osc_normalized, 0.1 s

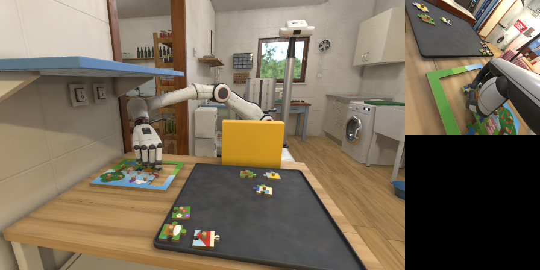R 576 -474 18, 6 4 -100, 79 61 7, 0, tips 24 51 154, 26 79 156, 9 64 89, -15 61 80, -31 60 72. Base. Camera 1303 -128 377, -95 -18 -26, -19 98 -1

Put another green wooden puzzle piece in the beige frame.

[0.002, -0.002, -0.014, 0.000, 0.000, 0.000, 1.00, 0.000, 0.000, 0.000, 0.000, 0.000, 0.000, 0.000, 0.000, 0.000, 0.000, 0.000, 0.000, 0.000, 0.000, 0.000, 0.000, 0.000, 0.000]
